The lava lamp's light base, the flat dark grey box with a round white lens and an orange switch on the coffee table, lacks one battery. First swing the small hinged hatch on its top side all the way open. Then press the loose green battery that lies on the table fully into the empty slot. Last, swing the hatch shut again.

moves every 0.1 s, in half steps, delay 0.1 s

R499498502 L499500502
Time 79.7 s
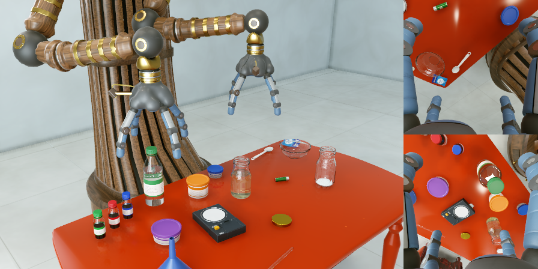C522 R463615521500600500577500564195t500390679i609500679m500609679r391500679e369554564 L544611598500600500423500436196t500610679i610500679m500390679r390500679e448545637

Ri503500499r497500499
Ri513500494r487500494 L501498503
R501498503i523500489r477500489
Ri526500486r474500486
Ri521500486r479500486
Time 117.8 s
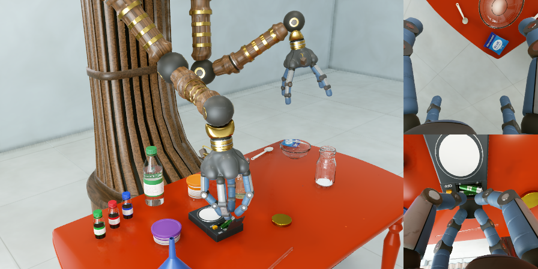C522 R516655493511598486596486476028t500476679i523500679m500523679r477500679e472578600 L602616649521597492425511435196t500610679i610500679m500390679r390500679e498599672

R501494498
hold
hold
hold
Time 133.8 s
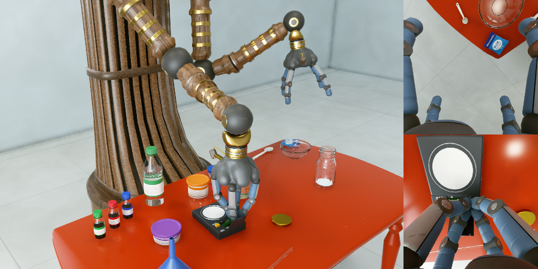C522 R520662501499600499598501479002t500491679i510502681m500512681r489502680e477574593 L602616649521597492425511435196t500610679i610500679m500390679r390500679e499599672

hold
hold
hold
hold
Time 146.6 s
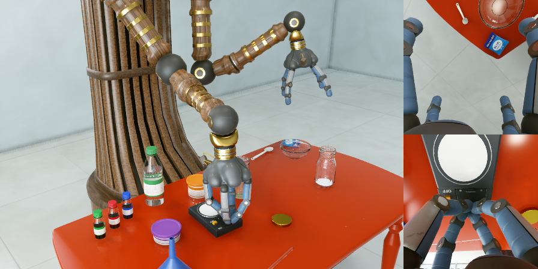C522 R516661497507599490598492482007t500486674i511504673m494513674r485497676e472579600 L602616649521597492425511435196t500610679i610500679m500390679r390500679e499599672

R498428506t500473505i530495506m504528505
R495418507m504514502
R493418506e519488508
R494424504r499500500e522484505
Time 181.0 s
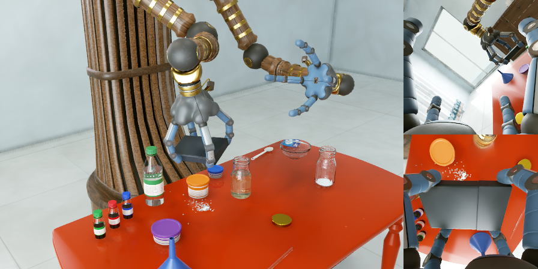C522 R499616513517597519532513406130t500422679i574496679m495571679r427503679e499551603 L573581566426476437433515573196t500610679i610500679m500390679r390500679e555586686

R536442517525504480500e533432457
R538442518525506480500e543402453
R539442520528506479500e544380449
R541444521528506479500e535376445
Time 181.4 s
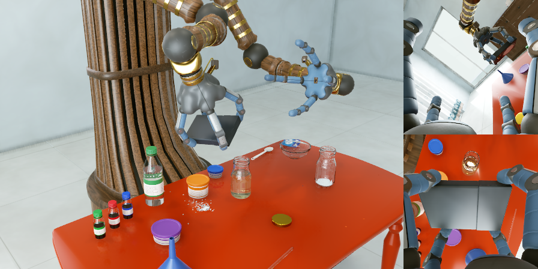C522 R508603518532587536531526409130t500422679i574496679m495571679r427503679e507535594 L573581566426476437433515573196t500610679i610500679m500390679r390500679e555586686

R543446522526506478500e523384444
R545448523526506478500e513394447
R546450525525504480500e505406455
R548452526525504482500e499418459
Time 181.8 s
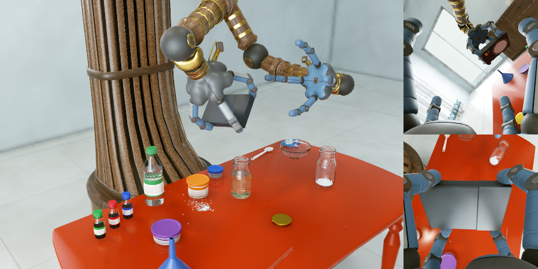C522 R520590524550569552533540415130t500422679i574496679m495571679r427503679e514504581 L573581566426476437433515573196t500610679i610500679m500390679r390500679e554586686

R551456529525504482500e495428459
R552458532525506480500e493436465
R552460532524506479500e490446466
R552464532524506479500e488452467
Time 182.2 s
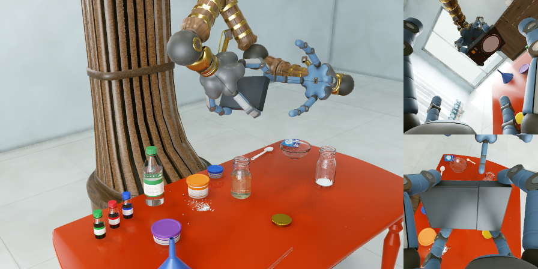C522 R531581530559553560536550421130t500422679i574496679m495571679r427503679e513492576 L573581566426476437433515573196t500610679i610500679m500390679r390500679e555586686

R550468531525506480500e486462464 Le508496497
R546472530522504483500e489476474
R539480527513502488500e496488490
R531496525507502492500e501502503
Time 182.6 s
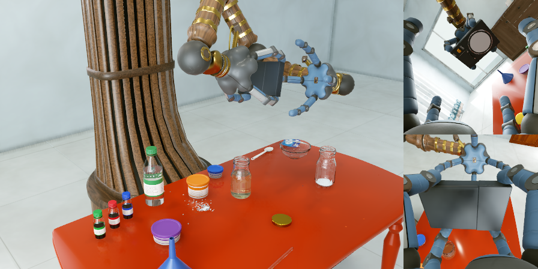C522 R543573537568533565540558429130t500422679i574496679m495571679r427503679e511483570 L573581566426476437433515573196t500610679i610500679m500390679r390500679e555585686

R525502523e503504508
R518504518
R507500509
hold
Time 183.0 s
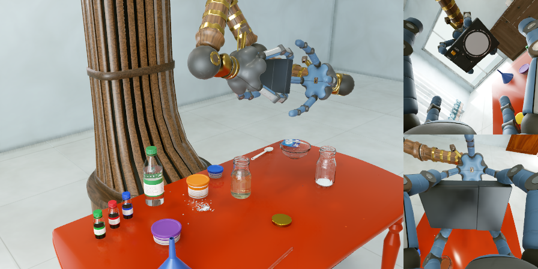C522 R550573542570528566542559431130t500422679i574496679m495571679r427503679e512482572 L573581566426476437433515573196t500610679i610500679m500390679r390500679e555586686

Rt499520499m521473495r528480495
Rt499520499
Rt499520499
Rt499519498m521473494r528480494
R496498500t499519498
Rt499519499
Rt499519499
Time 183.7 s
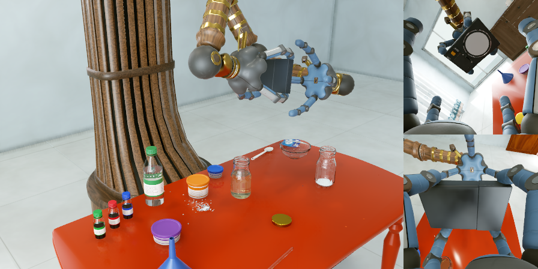C522 R550573542570529566542559431130t500422679i574496679m495571679r427504679e512482572 L573581566426476437433515573196t500610679i610500679m500390679r390500679e555586686

Rt499519499
Rt499519499
Rt499519499 L496498498t500498500i498500500m500502500r502500500
Rt499520499 L483494489t500492500i492500500m500508500r508500500
Rt498520499 L467488476t500488500i488500500m500512500r512500500
Rt498519499 L452484465t500489500i489500500m500511500r511500500
Rt498519498 L443482460t500492500i496500500m500504500r504500500
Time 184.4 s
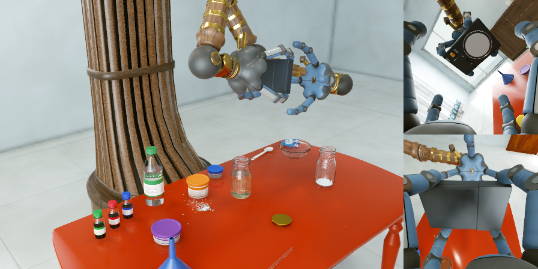C522 R550573542570529566542559431130t500422679i574496679m495571679r427504679e512482572 L570580563426476437433515573184t500601679i601500679m500399679r399500679e553587685

Rt498519498 L442482457t500495500i496500500m500504500r504500500
Rt498520499 L449484460500500500500t500503501i494500501m500506501r506500501e495500485
Rt498519499 L459486468t500488503i469500502m500531502r531500502
Rt498519499 L468488478t500500499i499500499m500501499r501500499
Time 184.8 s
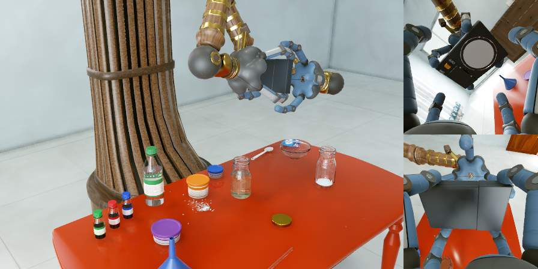C522 R549573542570529566542559431130t500422679i574496679m495571679r427504679e512482572 L558577554426476438434515573169t500594679i594500679m500406679r406500679e550588682

Rt498519498 L473492482t500491500i490500500m500510500r510500500
Rt498520499 L473492481t500505498i514500498m500486498r486500498
Rt498520499 L475492481
Rt498519499 L478492485
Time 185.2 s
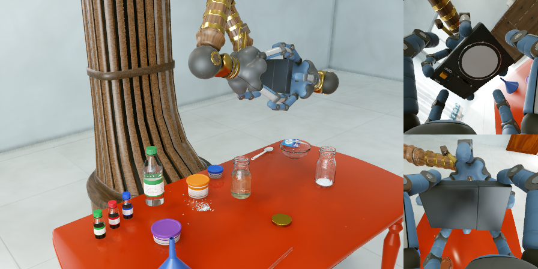C522 R550573543570529566542559431130t500422679i574496679m495571679r427504679e512482572 L552575549426476438434515573152t500588680i583500680m500417680r417500680e548589680

Rt498519498 L486494492
Rt498519498
Rt498520499 L497498501
Rt498519499
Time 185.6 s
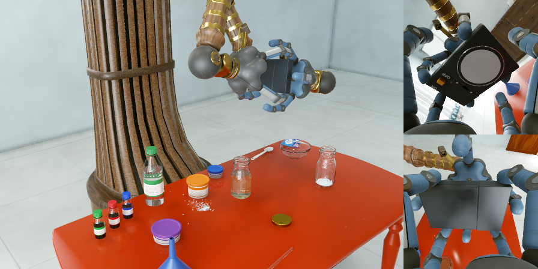C522 R550573542570529566542559431130t500422679i574496679m495571679r427504679e512482572 L550574547426476438434515573166t500593679i592500679m500408679r408500679e547589680

Rt498519499 Lt500495500i498500500m500502500r502500500
Rt498519498 Lt500492500i495500500m500505500r505500500
Rt498520499 Lt500494500
Rt498520499 Lt500498500i495500500m500505500r505500500
Rt498519499 Li495500500m500505500r505500500
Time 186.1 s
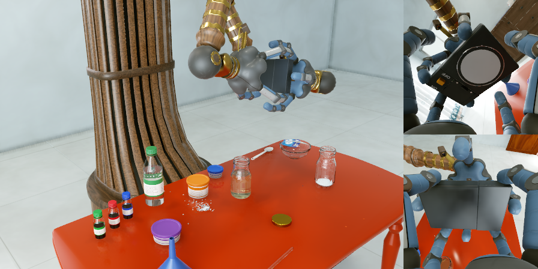C522 R550573542570529566542559431130t500422679i574496679m495571679r427504679e512482572 L550574546426476438434515573155t500586679i588500679m500412679r412500679e547589680

Rt498519498 Li495500500m500505500r505500500
Rt498520498 Lt500498500i495500500m500505500r505500500
Rt498520499 Lt500497500i495500500m500505500r505500500
Rt498519499 Lt500496500i495500500m500505500r505500500
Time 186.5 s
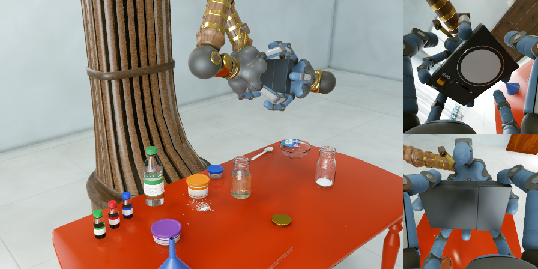C522 R550573542570529566542559431130t500422679i574496679m495571679r427504679e512482572 L550574546426476438434515573148t500585679i582500679m500418679r418500679e547589680

Rt498519498 Lt500496500i495500500m500505500r505500500
Rt498519498 Lt500496500i495500500m500501500r505500500
Rt498520499 Lt500496500i495500500m500499500r505500500
Rt498519499 Lt500496500i495500500r505500500
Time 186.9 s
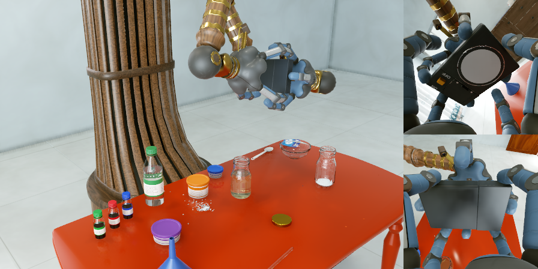C522 R550573543570529566542559431130t500422679i574496679m495571679r427504679e512482572 L550574546426476438434515573141t500580679i576500679m500420679r424500679e547589680

Rt498519499 Lt500501500i495500500r505500500
Rt498519499 Li495500500r505500500
Rt498520499 Li495500500r505500500
Rt498520499 Li495500500r505500500
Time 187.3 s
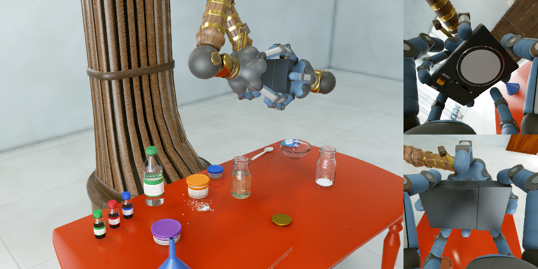C522 R550573542570529566542559431130t500422679i574496679m495571679r427504679e512482572 L550574546426476438434515573142t500580679i571500679m500419679r429500679e547589680

Rt498520498 Li495500500r505500500
Rt498519498 Li495500500r505500500
Rt498519498 Li495500500r505500500
Rt498519499 Li495500500r505500500
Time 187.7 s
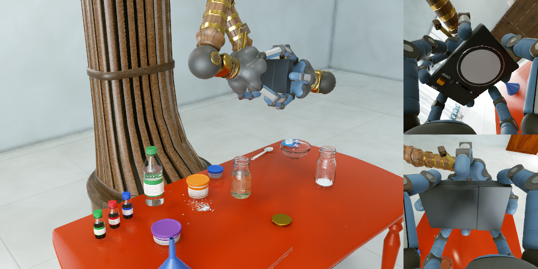C522 R550573542570529566542559431130t500422679i574496679m495571679r427504679e512482572 L550574546426476438434515573142t500581679i564500679m500419679r436500679e547589680

Rt498519499 Li495500500r505500500
Rt498519499 Li495500500r505500500
Rt498519499 Li495500500r505500500
Rt498520499 Li495500500r505500500
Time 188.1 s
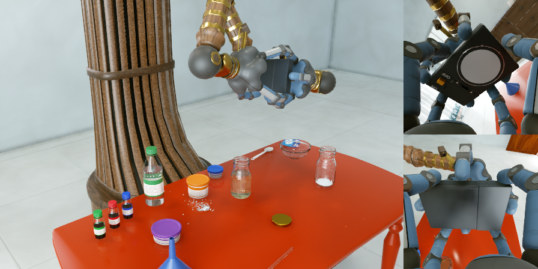C522 R550573542570529566542559431130t500422679i574496679m495571679r427504679e512482572 L550574546426476438434515573142t500581679i559500679m500419679r441500679e547589680

Rt498520499 Li495500500r505500500
Rt498520499 Li495500500r501500500
Rt498519498 Lt500495500i495500499m500506500r506500499
Rt498519498 Lt500486499i483500495m500519499r517500495
Rt498519498 Lt500478498i473500491m500531497r529500491
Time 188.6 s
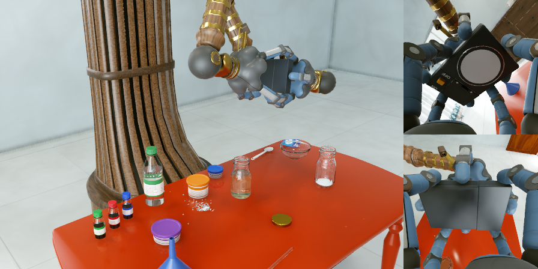C522 R550573542570529566542559431130t500422679i574496679m495571679r427504679e512482572 L550574546426476438434515573139t500579679i555500679m500420679r443500679e547589680

Rt498519499 Lt500477497i469500489m500533496r531500489
Rt498519499 Lt500478498i470500490r531500490
Rt498519499
Rt498519499 Lm500533496
Rt498519498
Rt499516499i475514496m515477496r524486496
Rt499506500i491504500m504492500r509496500
Rt500499500i501500500m500501500r499500500
hold
Rt500498500i502501500m501501500r499499500
Rt500498500i502501500m502502500r498498500
Rt500495500i506502500m502506500r494498500
Rt500489500i513504500m505516500r485496500
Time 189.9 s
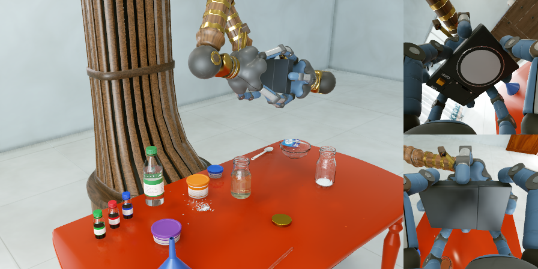C522 R550573542570529566542559431138t500418679i578496679m495576679r423504679e512482572 L550574546426476438434515573136t500577679i554500678m500421678r445500678e547589680

Rt500485500i517504500m505521500r481496500
Rm503515500
Rt500496500r494499500
Rt500501500
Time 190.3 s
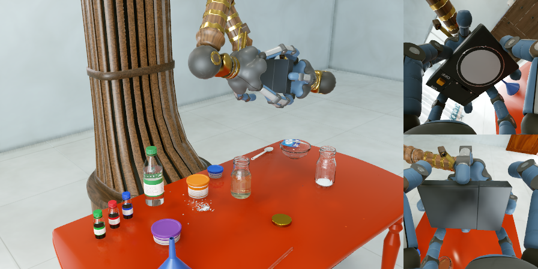C522 R550573542570529566542559431171t500404679i594500679m499595679r405501679e512482572 L550574546426476438434514573136t500577679i554500678m500421678r445500678e547589680

Rm501500500
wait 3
R485494490
R472490480
R465488475e486496466
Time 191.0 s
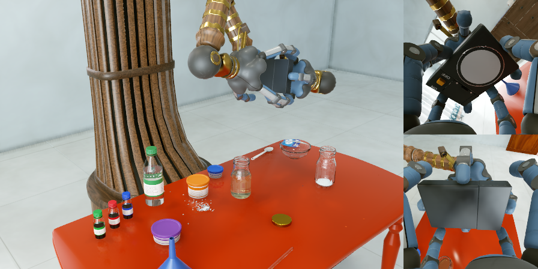C522 R549573542570529566542559430170t500406679i594500679m500595679r405501679e511482572 L550574547426476438434514573136t500577679i554500678m500421678r445500678e547589680

R466488473e483488463
R458484466497498503500e483488463
R447482459493498506500e483486467
R434478450490498509500e477474461 L494498498504500495500
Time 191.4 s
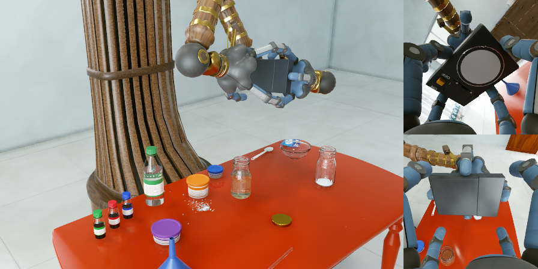C522 R541570535569530566541558430170t500406679i594500679m500595679r405501679e508480565 L550574546426476438434514573136t500577679i554500678m500421678r445500678e547589680

R426478444487496510500e464458444 L492500493509500489500
R418478441484496513500e456442439 L489500489513500484500
R413486443481494516500e466458456 L486502488516500481500
R412492447477494519500e484480481 L484502487519500475500
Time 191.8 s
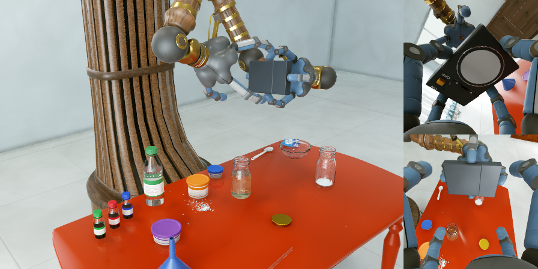C522 R525566523566541564538554425170t500406679i595500679m500595679r405501679e502470555 L549575545424485436435515574136t500577679i554500678m500421678r445500678e550588680

R412498451474494522500e495494496 L484502485519500473500e544476503
R410500455473492524500 L484502485521500474500
R410500455474492522500 L484502485521500474500
R408502454474494522500e501508498 L483502484521500474500
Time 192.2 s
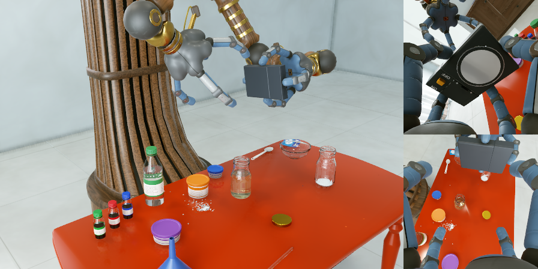C522 R506566511555561557534545418170t500406679i595500679m500595679r405501679e500466553 L545577541424509436438515577136t500577679i554500678m500421678r445500678e558584681

R408504454474494522500e498506495 L482504482521500474500
R408502454474492522500e501508498 L482504482521500474500
R410504455474494522500e503514499 L483504482519498475500
R410504455474494522500e504520500 L482506482519500475500
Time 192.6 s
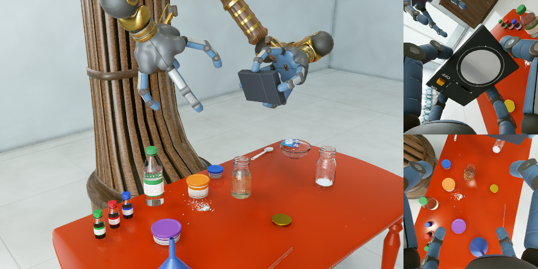C522 R485568501542579545532534412170t500406679i595500679m500595679r405501679e499467552 L542579537428534440441514579136t500577679i554500678m500421678r445500678e568577679

R410506457473494524500e504522500 L480508481521500474500
R407506458474494522500e502520496 L480508481521500474500
R409506459476494521500e499528491 L480510481521500474500
R409508459477494519500 L475514477521500474500
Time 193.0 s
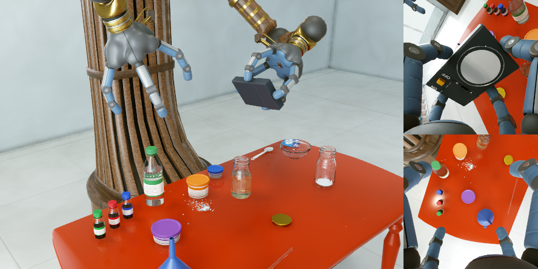C522 R465569490527591530532521408170t500406679i595500679m500595679r405501679e499470551 L538582533436556447443512581136t500577679i554500678m500421678r445500678e577567672

R408510461477496519500e500550489 L473518472519500473500
R406510460476496521500e498552488 L470524468519500473500
R408510461476494521500e497542490 L465528464519500473500
R417510464478496517500e496534490 L462532461519500473500
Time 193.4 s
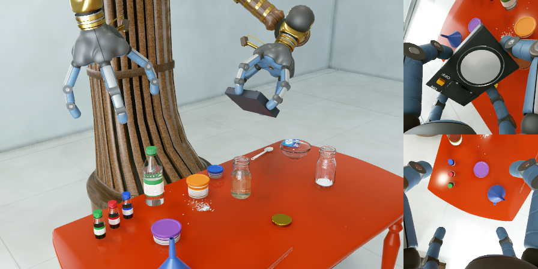C522 R442572479511598513534509406170t500406679i595500679m500595679r405501679e498480548 L532589526451577459446509583136t500577679i554500678m500421678r445500678e583553653

R430508471481496514500e494530489 L461536458521500474500
R448506479487496512500 L459540457521498474500e476450400
R464502488490498509500 L459542457519498475500e464452401
R481500494 L459542457519500475500i471499490r530499490
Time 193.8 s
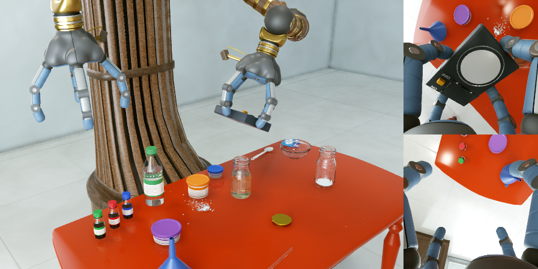C522 R428574472502600502536501407170t500406679i595500679m500595679r405501679e497484545 L524598517467591473447506585136t500577679i554500678m500421678r445500678e578542632

L459544457519500473500
L459542457519500473500
L461542458519500473500
L465538464516500476500
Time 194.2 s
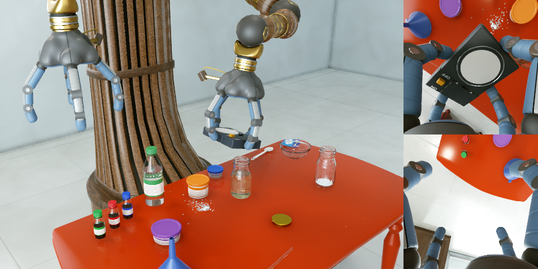C522 R426574472500600500536500407170t500406679i595500679m500595679r405501679e497484545 L517607508483598487448502585136t500577679i554500678m500421678r445499678e567536615

L469530470515500480500
L477522478510500485500
L484512485506500490500
hold
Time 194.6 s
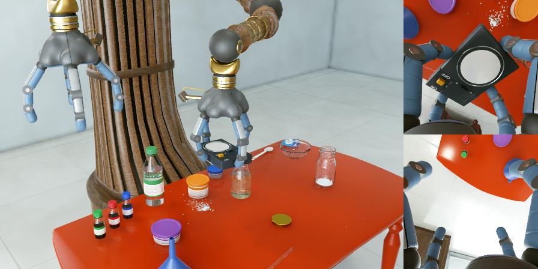C522 R426574472500600500536500407170t500406679i595500679m500595679r405501679e497484546 L511615501498600499448499586136t500577679i554500678m500421678r445499678e549531599

L499498502
hold
L499498502498500499500
L499498502
